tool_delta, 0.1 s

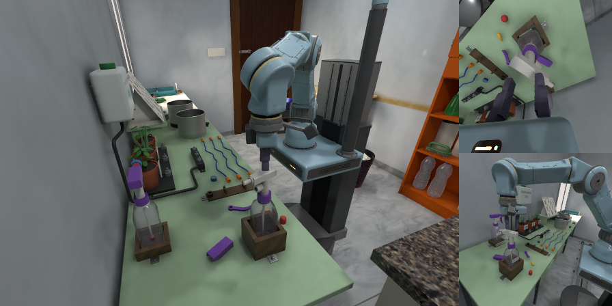R 71 251 434, 1 100 0, -3 0 -100, 34. Camera 523, -2 45 89, 100 4 0

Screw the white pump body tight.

R506499500501500445500
